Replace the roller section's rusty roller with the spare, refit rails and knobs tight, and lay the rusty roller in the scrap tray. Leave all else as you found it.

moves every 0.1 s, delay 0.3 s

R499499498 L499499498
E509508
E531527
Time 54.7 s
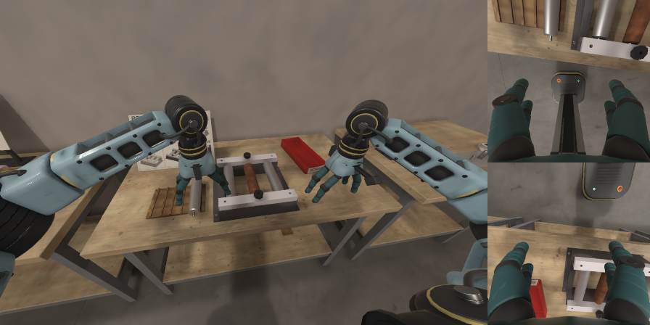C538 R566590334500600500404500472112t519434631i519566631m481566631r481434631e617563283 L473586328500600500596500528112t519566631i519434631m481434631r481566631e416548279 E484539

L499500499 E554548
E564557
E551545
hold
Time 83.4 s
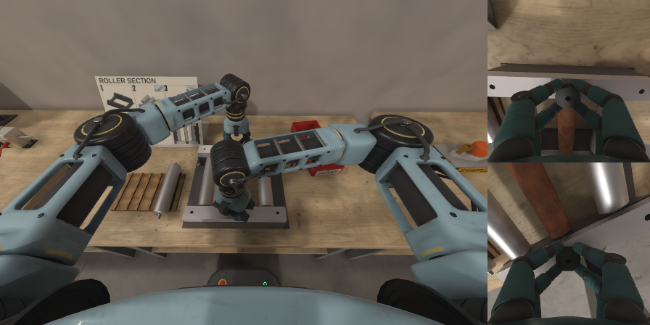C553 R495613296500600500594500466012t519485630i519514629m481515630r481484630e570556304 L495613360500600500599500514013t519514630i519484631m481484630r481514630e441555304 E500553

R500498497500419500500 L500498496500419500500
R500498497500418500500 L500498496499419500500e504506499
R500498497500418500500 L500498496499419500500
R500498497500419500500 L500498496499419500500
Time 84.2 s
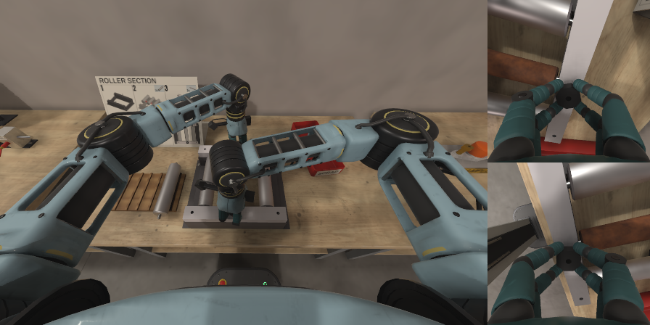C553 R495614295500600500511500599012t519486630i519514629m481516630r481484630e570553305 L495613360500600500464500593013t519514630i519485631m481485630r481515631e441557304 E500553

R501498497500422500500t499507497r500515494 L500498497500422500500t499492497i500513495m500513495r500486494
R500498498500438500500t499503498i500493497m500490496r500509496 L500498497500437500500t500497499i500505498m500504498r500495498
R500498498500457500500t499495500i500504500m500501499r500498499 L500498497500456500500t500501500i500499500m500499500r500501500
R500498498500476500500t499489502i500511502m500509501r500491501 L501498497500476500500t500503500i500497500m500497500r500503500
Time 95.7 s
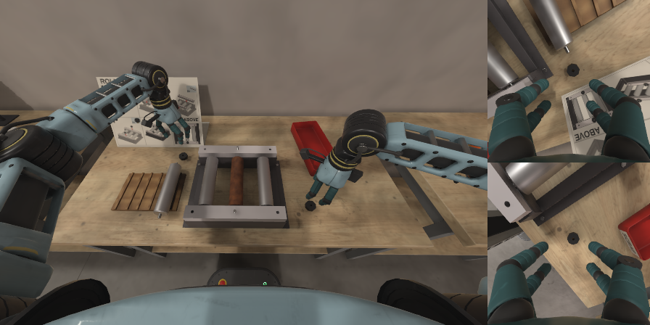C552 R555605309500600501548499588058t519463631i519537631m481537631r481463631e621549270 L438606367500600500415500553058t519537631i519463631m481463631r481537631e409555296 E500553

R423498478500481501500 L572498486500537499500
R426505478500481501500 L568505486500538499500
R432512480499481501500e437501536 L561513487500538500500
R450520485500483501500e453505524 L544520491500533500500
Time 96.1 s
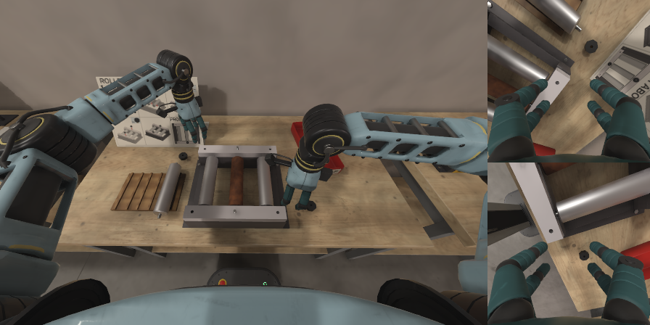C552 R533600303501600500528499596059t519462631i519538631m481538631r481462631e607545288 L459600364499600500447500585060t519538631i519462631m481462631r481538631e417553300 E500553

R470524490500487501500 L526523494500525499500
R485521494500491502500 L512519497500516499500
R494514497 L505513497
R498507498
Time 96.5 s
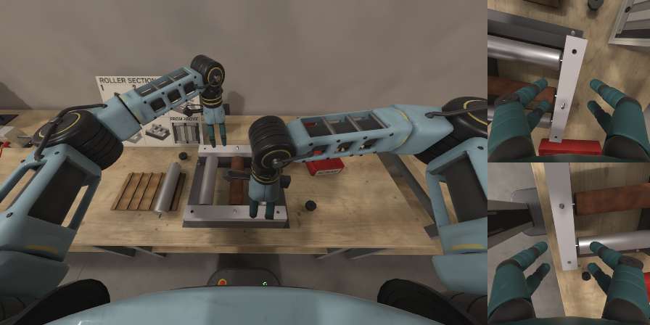C552 R512602297502600500508500600059t519462631i519538631m481538631r481462631e587545301 L479603360499600500486500599060t519538631i519462631m481462631r481538631e428554304 E500553

hold
hold
hold
R499508499 L499507500
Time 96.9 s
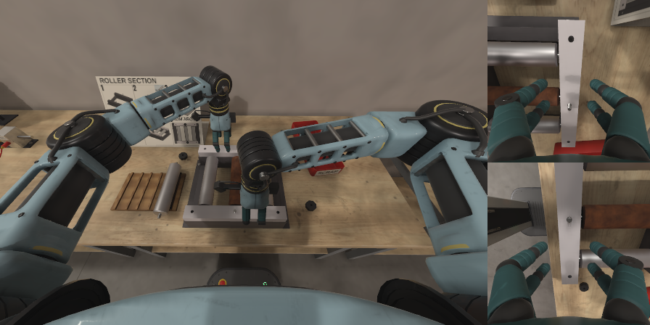C552 R508608296500600500500500600059t519462631i519538631m481538631r481462631e583547302 L482608360500600500500500600060t519538631i519462631m481462631r481538631e430556304 E500553

R499516499 L499516500500501500500
R499525499 L499525499
R499528499 L500528499
R500526500 L500526498
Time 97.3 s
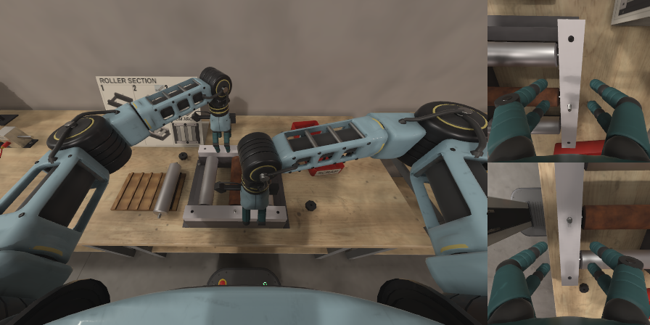C552 R508610296500600500500500600059t519462631i519538631m481538631r481462631e584548302 L482610360500600500500500600060t519538631i519462631m481462631r481538631e430556304 E500553

R500521499t500506500i500494500m500494500r500506500 L500521498t500494500i500506500m500506500r500494500
R500514499t500512500i500488500m500488500r500512500 L500514499t500488500i500512500m500512500r500488500
Rt500512500i500488500m500488500r500512500 L500507499t500488500i500512500m500512500r500488500
R500503499t500512500i500488500m500488500r500512500 L500503499t500488500i500512500m500512500r500488500
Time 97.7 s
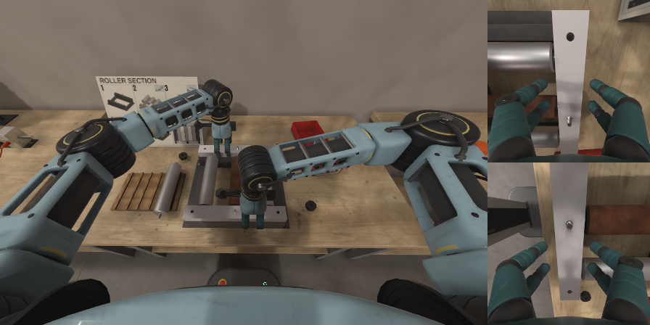C552 R507619296500600500500500600057t519463631i519537631m481537631r481463631e583553303 L482619360500600499501501600058t519537631i519463631m481463631r481537631e431561303 E500553

R500501499t500504499i500494499m500495499r500505499 Lt500497499i500505498m500504499r500495499
Rt500512496i500480494m500480494r500519494 Lt500487495i500521492m500520493r500479493
Rt500523490i500464483m500464483r500534484 Lt500476490i500536483m500536483r500464483
Rt500529486i500456475m500456475r500542476 Lt500471487i500542477m500542477r500458476
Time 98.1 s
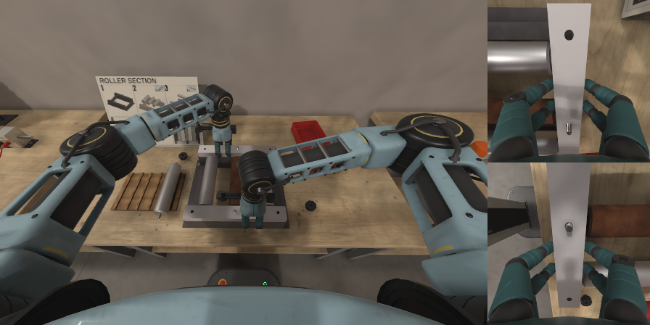C552 R507621296500600500500500600036t519474631i519527631m481527631r481474631e582554303 L482621360500600500501500600036t519526631i519473632m481474631r481527631e431561303 E500553

Rm500457476r500541477 Lm500541477
Lr500459477
hold
R500495499 L500494498
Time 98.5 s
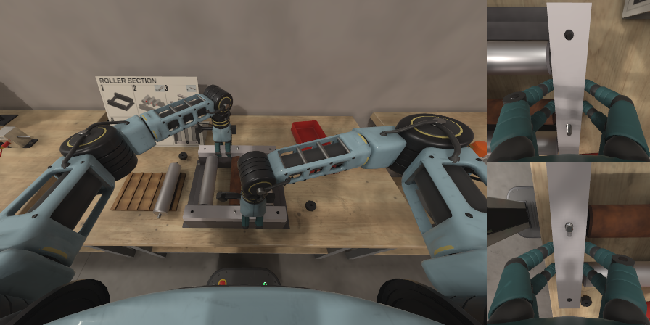C552 R507621296500600500500500600033t519476630i519525631m481525630r481476630e582554302 L482621360500600500501500600033t519525630i519475630m481476630r481525630e431562303 E500553

R500487499 L500485498
R500475499 L500471498
R500463498 L500456498
R503456498 L495449494
R508451498 L486449487
R521457500 L471459476
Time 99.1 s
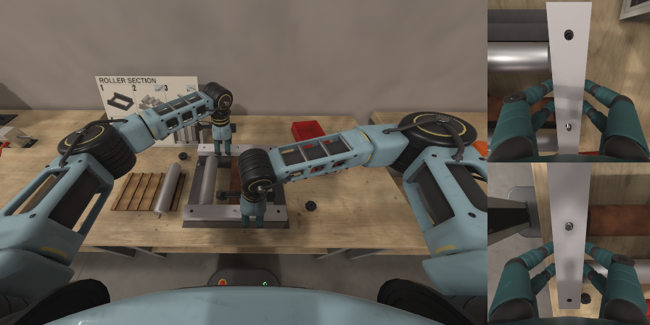C553 R508617296500600500500500600033t519476630i519525631m481525630r481476630e583551302 L482616360500600500501500600033t519524630i519475630m481476630r481525630e430558303 E500553

R539468502 L456472463
R555481507 L444486453
R564491514 L438494448
R569496520 L436497446
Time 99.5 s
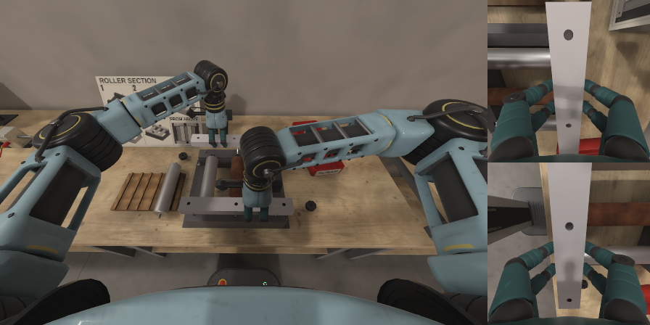C553 R510604296500600500500500600033t519476630i519525631m481525630r481476630e586546301 L479603357500600500500500600033t519524630i519475630m481476630r481525630e424554302 E500553

R570498522e556503450 L435499445
R572499521e550501446 L434499445
R573499517 L434499445
R574499511 L434499445
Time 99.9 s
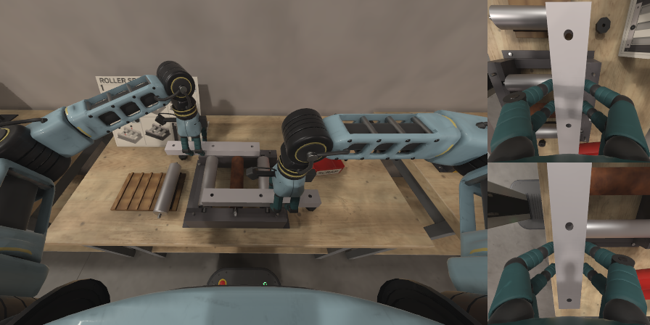C552 R531599301499600500500500600033t519476630i519525631m481525630r481476630e609546286 L458599340500600501501499600033t519524630i519475630m481476630r481525630e397554288 E500553

R575499505 L435499445
R575500498 L435499445
R575500491 L435499445
R574500483t499527488 L435499445
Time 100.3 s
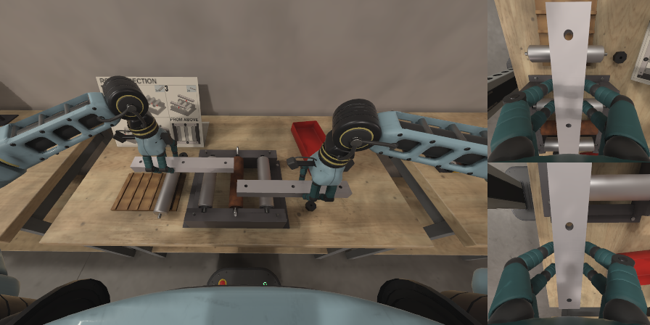C552 R551600307499600500500500600033t519476630i519525631m481525630r481476630e620547273 L439600325500600501501499600033t519524630i519475630m481476630r481525630e384554272 E500553

R571500475 L435499445
R566508471 L436502445e503484413
R558522470 L436508446e511488416
R545540476 L445523453
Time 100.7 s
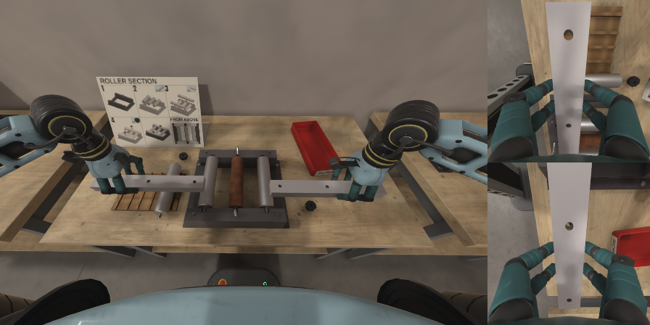C552 R575600306499600500500500600033t519476630i519525631m481525630r481476630e628549251 L419600308500600501501499600033t519524630i519475630m481476630r481525630e375550245 E500553

R529555484 L458543464
R515565491 L473562477
R507569496 L486574488
R503565498 L494574494
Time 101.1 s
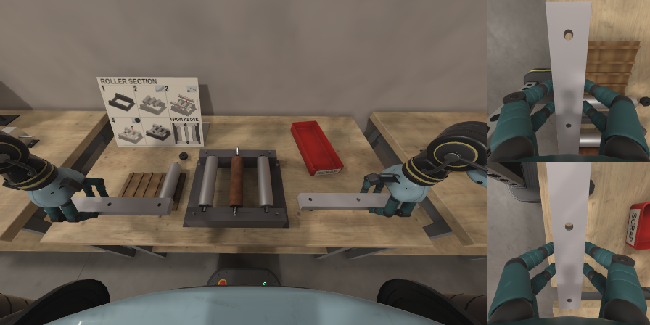C552 R594606298499600500500500600033t518476630i519525631m481525630r481476630e629550231 L399603292500600501501499600033t519524630i519475630m481476630r481525630e377545219 E500553

R501556498e502508515 L498566496e493507520
R500543497 L499552497
R500530497501500500500 L500538497
R500519497 L500524497
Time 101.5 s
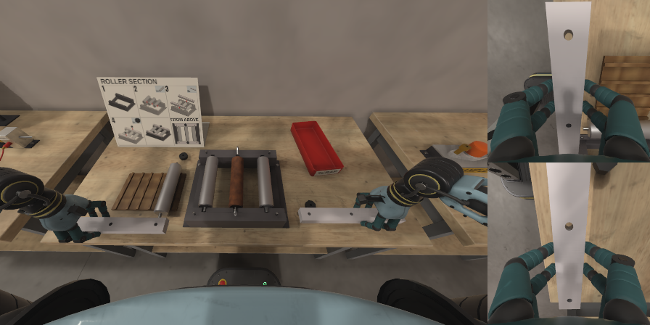C552 R598627296500600499500501600033t518476630i519525631m481525630r481476630e629550231 L392624287500600499500501600033t519524630i519475630m481476630r481525630e378544216 E500553

R500511498 L500513498
R500505499 L500506499t500473489
hold
hold
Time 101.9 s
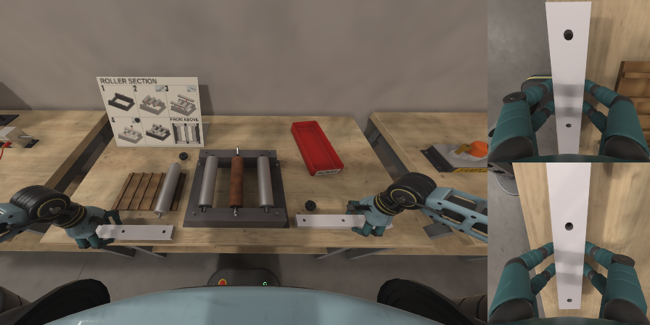C552 R598639296500600500500500600033t518476630i519525631m481525630r481476630e630552234 L392639286500600499501501600033t519524630i519475630m481476630r481525630e376546222 E500553

hold
hold
Rt500514496i500476491m500476491r500522492 Lt500486496i500523492m500523492r500477492
Rt500501500i500501500m500500501r500499500 Lt499500500i500501500m500501500r500500499
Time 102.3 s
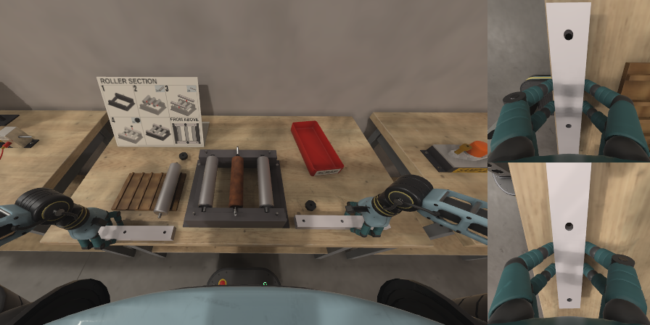C552 R598640296500600500500500600033t518476630i519525631m481525630r481476630e630552235 L392640286500600500501500600033t519524630i519475630m481476630r481525630e376546223 E500553

Rt500498500i500502500m500502500r500498500 Lt500502500i500498500m500498500r500502500
R500497499t500496500i500504500m500504500r500496500 L501498499t500504500i500496500m500496500r500504500
R500488499t500492500i500507500m500507499r500493500 L501494499t500507500i500492500m500492500r500507500
R500475499500501500500t500492501i500507500m500507500r500492501 L500488499t500508500i500492500m500492500r500508500
R500459499500506500500i500505500m500505500 L500481499t500505501i500495500m500494500r500505501
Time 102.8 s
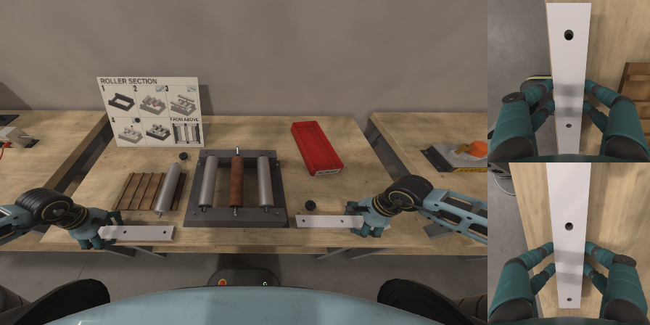C552 R598640296500600500500500600038t518474630i519528631m481528631r481473630e630552235 L392640286500600500501500600038t519527630i519473631m481473631r481528630e376546223 E500553

R500445499500512500500 L500475499500502500500
R499432500500519500500r500499500e497500482 L500469499500509500500
R495425503500524500500t500494500i500506500m500506500r500494500e499502491 L500464499500516500500
R482429512499529500500t500493500i500507500m500507500r500493500 L501458500500523500500
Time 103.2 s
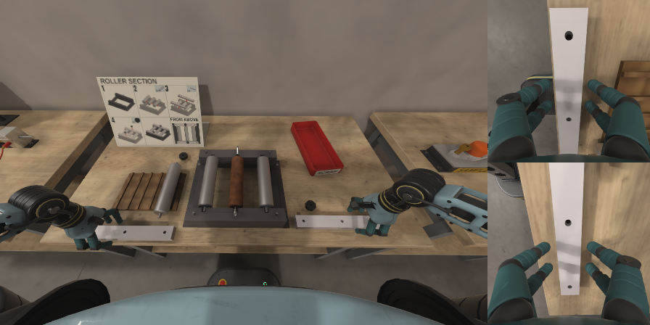C552 R597629296500600500506500600053t518465631i519534631m481534631r481466631e629551230 L392635286500600500501500600053t519535631i519466631m481466631r481535631e376545220 E500553

R466439521499531500500 L503455503500528500500t500506500i500494500m500494500r500506500
R447459526499531500500 L509456509500533499500t500507500i500493500m500493500r500507500e501502497
R432477527499529500500 L516461516500536499500e497507508
R422490522500527500500 L524472524500537500500
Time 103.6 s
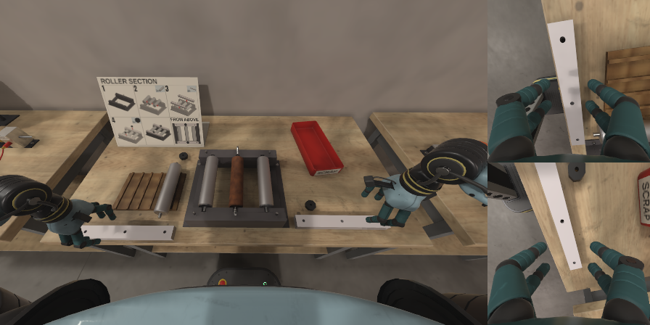C552 R595609298500600501530499595063t518460631i519539631m481539631r481461631e629551229 L392624287500600500518500598053t519535631i519466631m481465631r481535631e378544217 E500553

R417496515500525501500 L529482530500536500500i500498500
R415498507500525501500 L533491533500533500500
R414498502500525501500e465491578 L534496535500531500500
R414499501500526501500 L536498535500530499500
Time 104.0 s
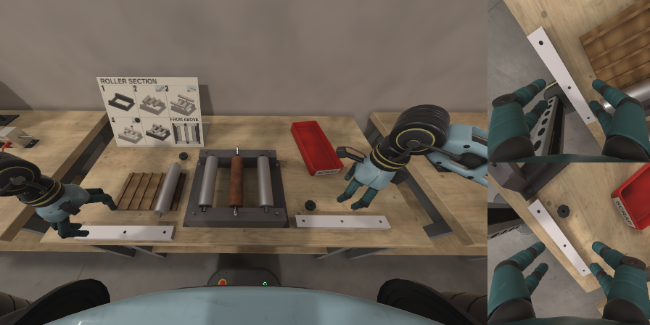C552 R574601306501600500558500581066t518459631i519541631m481541631r481459631e629549250 L397613292500600500554500584066t519541631i519459631m481459631r481541631e377545218 E500553

R414499503501527501500 L536499535500530499500
R415499507501527501500 L536499535500529499500
R415499510501527501500 L536499535501529500500
R415499513501527502500e425494552 L536499534501529500500
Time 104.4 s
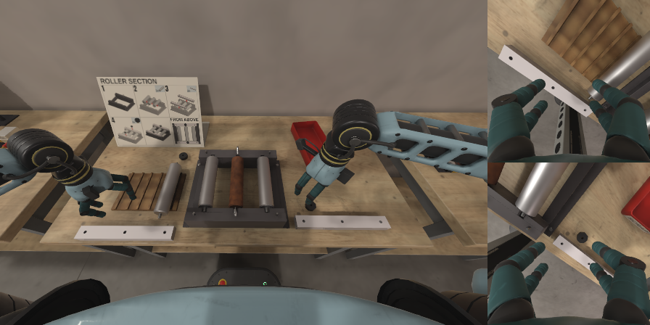C552 R547601308501600499579499562066t518459631i519541631m481541631r481459631e619547275 L408611303500600500580500560067t519541631i519459631m481459631r481541631e374548233 E500553

R415499514501527502500e422495543 L535500533501528500500
R418503514501527502500e424496533 L533499531501526500500
R424509512501527502500 L529499527501523500500
R444519508501524501500 L524499522501519499500
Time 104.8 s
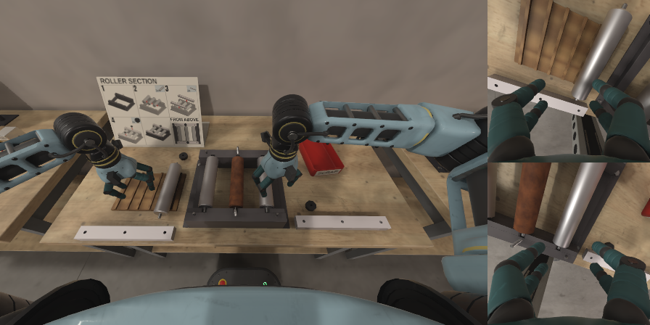C552 R520600311502600499593499536066t518459631i519541631m481541631r481459631e598545296 L419611315500600499595500531067t519541631i519459631m481459631r481541631e376552250 E500553

R466525504501519501500 L518499516501514499500
R485523501501512501500 L512499509501509500500
R495515500501507502500 L508498504
R498508499 L504499501
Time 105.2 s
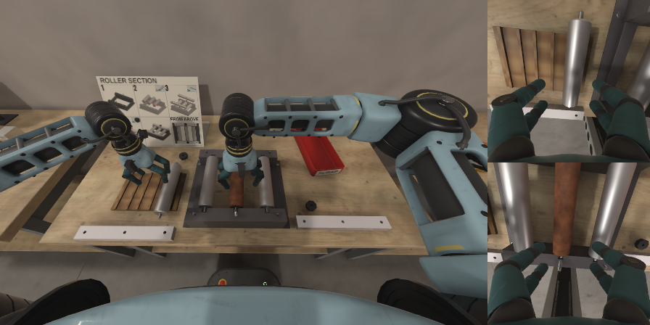C552 R498604315501600499600499508066t518458631i519541631m481541631r481459631e575544305 L428611323500600499600500507067t519541631i519459631m481459631r481541631e380555263 E500553

hold
hold
hold
L501499499
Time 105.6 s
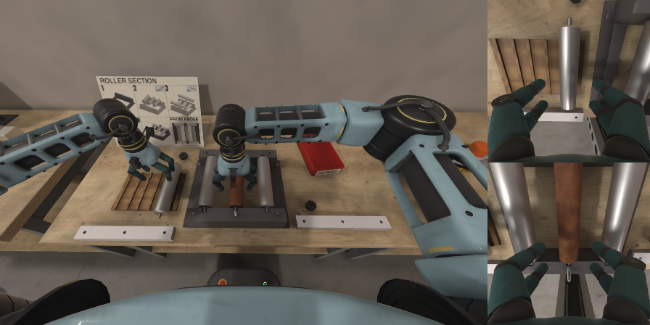C552 R495609316500600499600500500066t518459631i519541631m481541631r481459631e571547306 L430611325500600500600500501067t519541631i519459631m481459631r481541631e381555267 E500553

hold
hold
hold
R502499499 L502499499
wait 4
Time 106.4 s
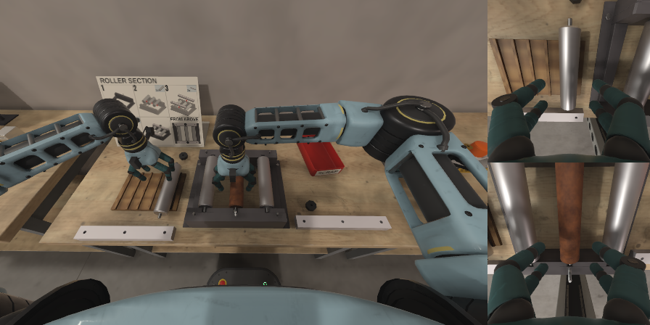C552 R495609316500600500600500500066t518459631i519541631m481541631r481459631e571547306 L430611326500600500600500501067t519541631i519459631m481459631r481541631e382555266 E500553

R501507499 L501509500
R501516499 L501520500500501500500
R501527499 L500534500
R501534499 L500544500
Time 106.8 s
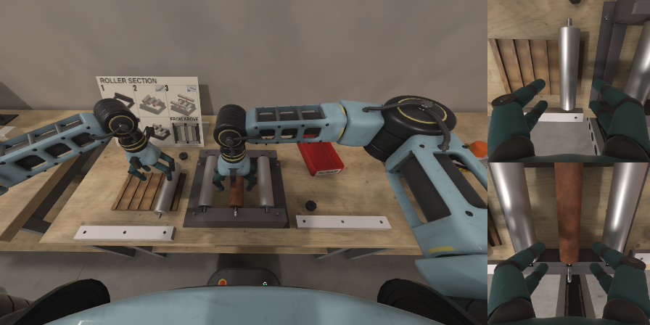C552 R495609316500600500600500500066t518459631i519541631m481541631r481459631e571547306 L431611326500600500600500501067t519541631i519459631m481459631r481541631e382555267 E500553

R501535499 L500548500500501500500
R501533499 L500546499e503510503
R501527499 L500537499
R502521498t500506500i500494500m500493500r500506500 L501527498t500494500i500506500m500507500r500494500
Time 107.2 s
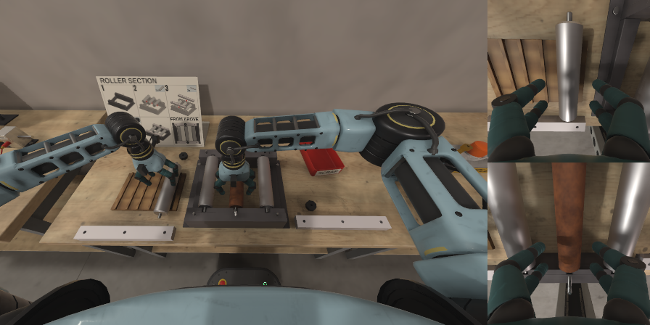C552 R495619316500600499600500500066t518459631i519541631m481541631r481459631e570552306 L430624326500600500600500500067t519541631i519459631m481459631r481541631e383559267 E500553

R501513499t500512500i500488500m500487500r500512500 L501517498t500488500i500512500m500513500r500488500
R501508499t500512500i500488500r500512500 L501509499t500488500i500512500r500488500
Rt500512500i500488500m500488500r500512500 Lt500488500i500512500m500512500r500488500
R501501499t500503499i500495499m500494499r500505499 L501501499t500496499i500506499m500506499r500494498
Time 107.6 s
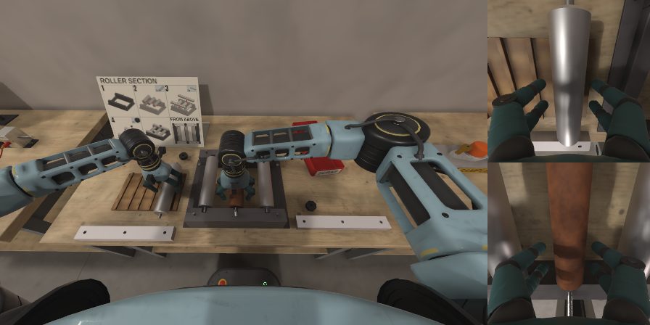C552 R495626316500600500600500500061t518462631i519539631m481538631r481461631e570555306 L430634326500600499600500500061t519538631i519461631m481461631r481539631e383561268 E500553

Rt500513496i500478494m500477494r500521494 Lt500485496i500523494m500524494r500477493
Rt500525490i500461483m500461483r500537483 Lt500474490i500539483m500540483r500462483
Rt500530488i500455478m500455477r500544478 Lt500470487i500545476m500546476r500456477
Ri500456478 Li500545477r500457478
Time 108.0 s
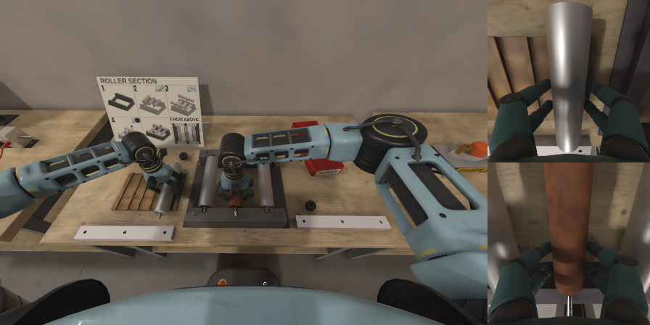C552 R495628316500600500600500500044t518470631i519531631m481531631r481470631e569556306 L430636326500600500600500500044t519530631i519469631m481469631r481530631e384562269 E500553

Rt500528489r500542479 Lt500471488
hold
R501494499 L501496499
R501485499 L501489499
R501470499 L501480499
R501455498 L501469499
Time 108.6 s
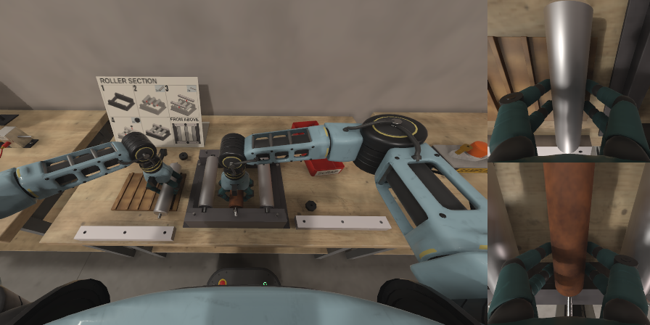C552 R495628316500600500600500500041t518472630i519529631m481529631r481472630e570556305 L430636326500600500600500499041t519528630i519471631m481471631r481528630e384562268 E500553

R505444500 L501458499
R511439503 L501449498
R525447512 L502442499
R543463523501498499500 L506439499
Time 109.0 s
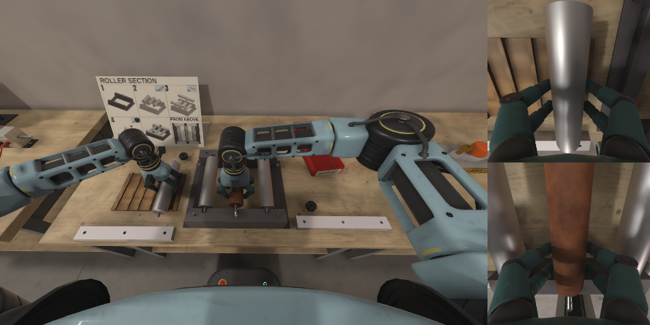C553 R495621315500600499600500500041t518472630i519529631m481529631r481472630e571553305 L430632326500600500600500500041t519528630i519471631m481471631r481528630e383561267 E500553

R559479532 L516443500
R569490537501497500500 L531452500
R573495538 L546466500
R574497538501497500500 L556480500e525497538
